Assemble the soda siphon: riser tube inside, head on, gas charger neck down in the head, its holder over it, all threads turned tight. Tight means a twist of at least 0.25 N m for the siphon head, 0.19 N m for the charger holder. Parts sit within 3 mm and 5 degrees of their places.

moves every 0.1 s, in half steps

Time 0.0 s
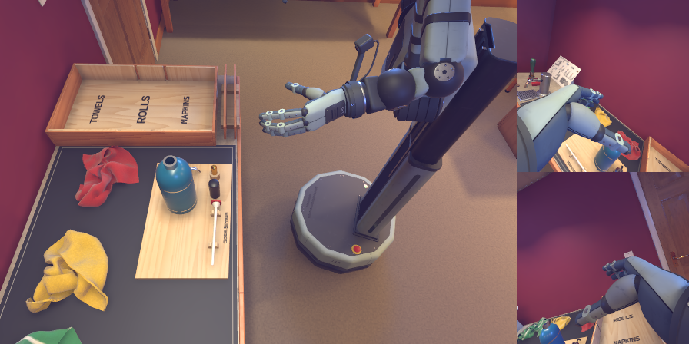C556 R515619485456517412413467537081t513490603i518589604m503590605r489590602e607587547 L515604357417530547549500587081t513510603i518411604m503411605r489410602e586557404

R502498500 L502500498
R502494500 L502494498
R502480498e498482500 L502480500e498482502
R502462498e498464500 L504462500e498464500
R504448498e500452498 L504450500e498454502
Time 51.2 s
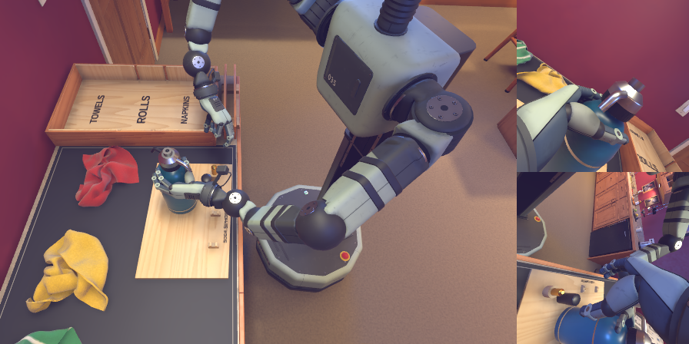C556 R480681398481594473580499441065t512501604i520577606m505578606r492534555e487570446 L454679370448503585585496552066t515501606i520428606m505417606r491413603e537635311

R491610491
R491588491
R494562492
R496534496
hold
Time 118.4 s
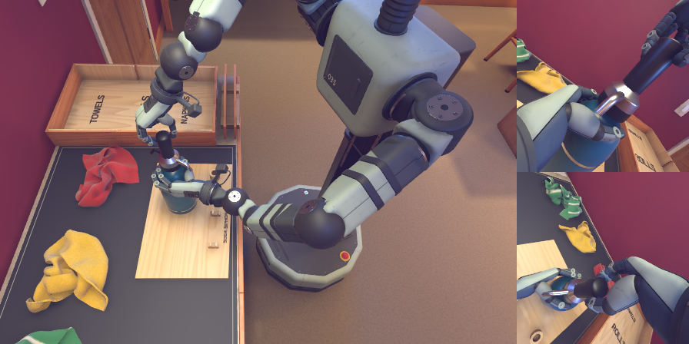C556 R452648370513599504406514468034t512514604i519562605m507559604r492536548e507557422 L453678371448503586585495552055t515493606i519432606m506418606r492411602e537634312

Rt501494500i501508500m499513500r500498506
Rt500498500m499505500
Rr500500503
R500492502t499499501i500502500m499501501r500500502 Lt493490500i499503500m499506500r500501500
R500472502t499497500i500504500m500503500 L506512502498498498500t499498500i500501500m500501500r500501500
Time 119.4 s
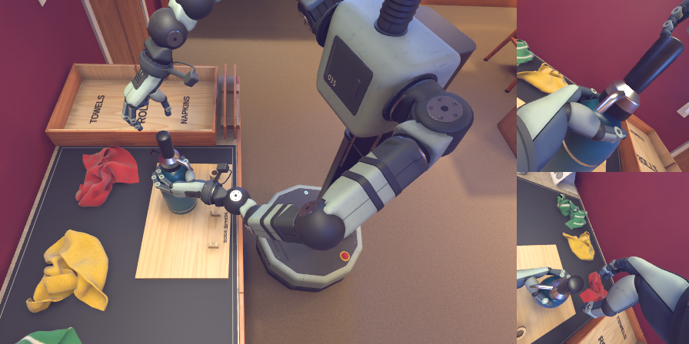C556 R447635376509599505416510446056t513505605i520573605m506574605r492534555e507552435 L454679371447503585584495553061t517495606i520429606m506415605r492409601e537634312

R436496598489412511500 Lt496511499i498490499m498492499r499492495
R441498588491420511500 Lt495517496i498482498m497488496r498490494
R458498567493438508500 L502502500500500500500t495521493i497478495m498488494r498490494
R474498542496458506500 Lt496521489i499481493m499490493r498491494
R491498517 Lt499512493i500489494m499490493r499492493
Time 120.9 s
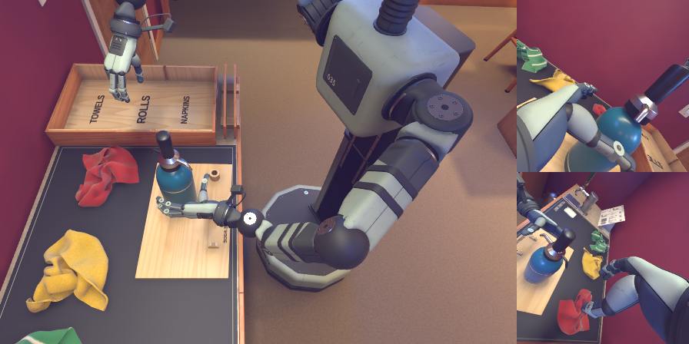C556 R433635397500600500466500406056t513505605i520573605m506574605r492534555e496559456 L464679355447504585585495553081t513527594i518395594m504393594r489389587e545630301

L535494446r500501501
L531496454
L524498466r500502502
L513498483r500503502
Lr500503503
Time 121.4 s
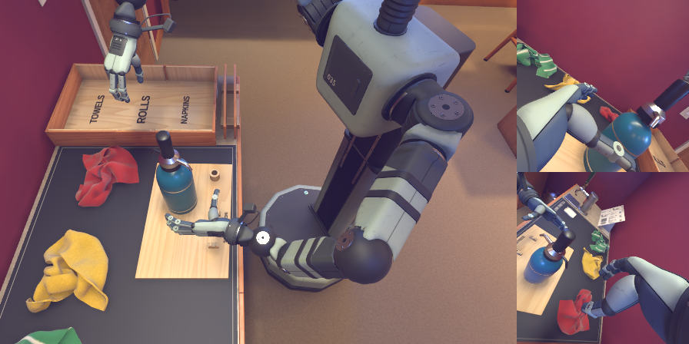C556 R433635397500600500466500406056t513505605i520573605m506574605r492534555e496559456 L470678344447504585585495553081t513526594i518395594m504394595r489391589e551628295

Lr500503502
Lr500502502
hold
hold
R504498500
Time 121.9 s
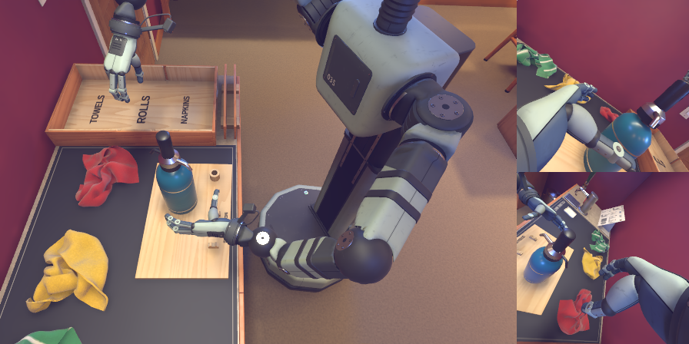C556 R433635397500600500466500406056t513505605i520573605m506574605r492534555e496559456 L470678344447504585585495553081t513526594i518395594m504394595r489394592e551628295

hold
hold
hold
hold
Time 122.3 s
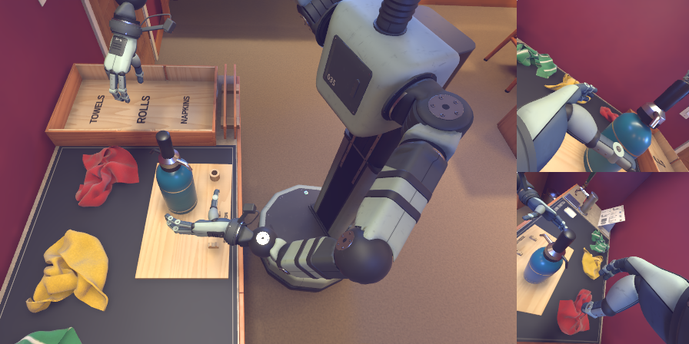C556 R433635396500600500466500406056t513505605i520573605m506574605r492534555e496559456 L470678344447504585585495553081t513526594i518395594m504394595r489394592e551628295

hold
R504498502
done
